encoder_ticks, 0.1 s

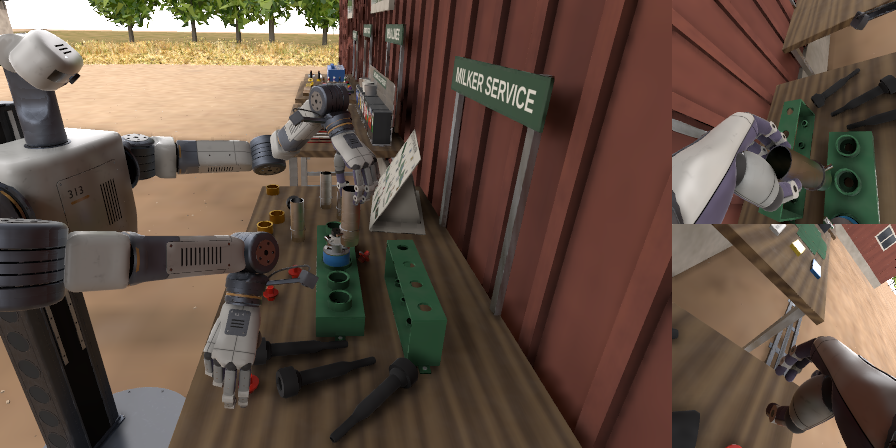R joints 106 28 -117 96 -96 103 -40, 540 -217 100, -11 -2 -99, 19 -98 0, 36, tips 15 21 125, 24 72 126, 6 72 125, -10 40 66, -22 39 59. L joints 82 37 -47 83 76 -90 -1, 636 194 292, 0 1 -100, -77 64 0, 36, tips 15 -22 124, 21 -73 125, 4 -74 125, -12 -68 122, -28 -69 109. Torso joints 587. Base. Camera 797 -680 641, -20 88 -43, 97 22 1
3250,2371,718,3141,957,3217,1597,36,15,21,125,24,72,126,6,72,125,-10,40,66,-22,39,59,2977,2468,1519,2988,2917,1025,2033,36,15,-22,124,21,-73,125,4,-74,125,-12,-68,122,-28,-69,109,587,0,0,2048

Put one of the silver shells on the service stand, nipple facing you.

3250,2372,718,3142,957,3217,1597,36,15,21,124,24,72,126,6,72,125,-10,40,66,-21,39,59,2964,2413,1519,2944,2972,1030,1891,22,17,-48,117,20,-57,122,5,-63,122,-12,-68,122,-28,-69,109,587,0,0,2048
